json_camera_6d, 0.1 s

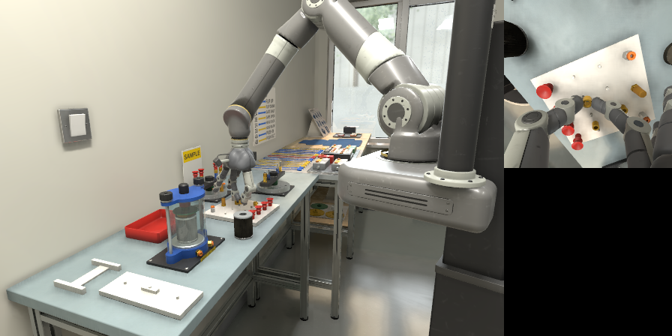R -38 100 1092, 1 97 24, -60 -19 78, 11, tips 0 -19 176, 30 117 164, 0 15 178, -30 117 163. Base. Camera 1257, -3 -97 -22
{"arm": {"position": [-0.038, 0.100, 1.092], "rotation": [-0.799, 0.153, -0.581, -0.601, -0.188, 0.777], "gripper": 0.011, "thumb": [0.000, -0.019, 0.176], "index": [0.030, 0.117, 0.164], "middle": [0.000, 0.015, 0.178], "ring": [-0.030, 0.117, 0.163]}, "base": [0.000, 0.000, 0.000]}

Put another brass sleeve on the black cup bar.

{"arm": {"position": [-0.020, 0.063, 1.127], "rotation": [-0.799, 0.153, -0.581, -0.601, -0.188, 0.777], "gripper": 0.000, "thumb": [0.000, -0.017, 0.175], "index": [0.030, 0.115, 0.165], "middle": [0.000, 0.011, 0.176], "ring": [-0.030, 0.114, 0.166]}, "base": [0.000, 0.000, 0.000]}
